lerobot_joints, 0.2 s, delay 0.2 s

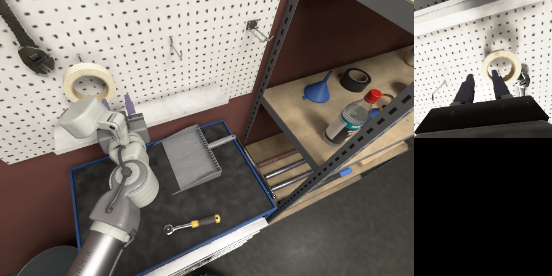R joints -120 98 -86 116 1 -40 98, 377 543 1376, 72 68 -10, -68 73 3, 40. Torso joints 471. Camera 116 238 1766, 54 16 -83, 35 -93 5
{"j1.pos": -119.8, "j2.pos": 97.6, "j3.pos": -85.7, "j4.pos": 115.7, "j5.pos": 0.7, "j6.pos": -39.7, "j7.pos": 97.6, "grip.pos": 42, "t1.pos": 471.5}

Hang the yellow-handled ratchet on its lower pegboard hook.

{"j1.pos": -124.4, "j2.pos": 86.8, "j3.pos": -76.1, "j4.pos": 119.9, "j5.pos": -3.7, "j6.pos": -28.1, "j7.pos": 102.1, "grip.pos": 46, "t1.pos": 471.9}
